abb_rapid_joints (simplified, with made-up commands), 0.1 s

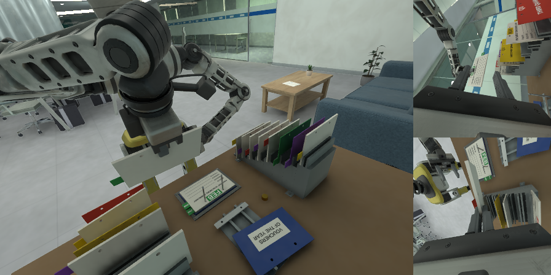R joints 107 19 -101 55 -56 111 -44, 491 -132 341, -38 7 -92, 92 -9 -39, 4. L joints 27 45 -91 115 -122 -44 -144, 301 -16 189, 47 -81 36, 51 -8 -85, 52. Torso joints 465. Base. Camera 795 -216 544, -71 45 -54, 59 80 -11
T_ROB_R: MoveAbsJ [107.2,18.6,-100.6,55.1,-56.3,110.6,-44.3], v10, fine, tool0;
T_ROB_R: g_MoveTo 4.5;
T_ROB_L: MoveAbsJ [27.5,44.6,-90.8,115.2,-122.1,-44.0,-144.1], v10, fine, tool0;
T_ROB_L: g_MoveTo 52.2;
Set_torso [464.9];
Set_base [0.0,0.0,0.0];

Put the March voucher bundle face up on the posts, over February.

T_ROB_R: MoveAbsJ [106.5,16.8,-102.9,58.1,-45.6,110.4,-36.3], v300, fine, tool0;
T_ROB_R: g_MoveTo 0.1;
T_ROB_L: MoveAbsJ [31.1,44.0,-91.3,115.0,-126.4,-44.8,-142.7], v150, fine, tool0;
T_ROB_L: g_MoveTo 41.2;
